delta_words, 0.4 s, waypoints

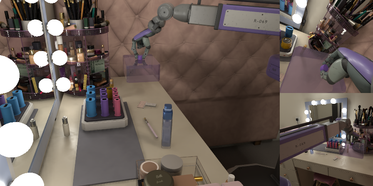R 3 257 1039, 0 100 0, -93 0 37, 16, tips 16 32 122, 23 63 122, 6 63 123, -8 28 66, -16 31 57. Camera 447, 0 40 92, 100 0 0

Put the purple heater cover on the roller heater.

R left 61 up 48 near 144 tipaway 0 close 15t500515494i499492499m500491496r499500497l500501500
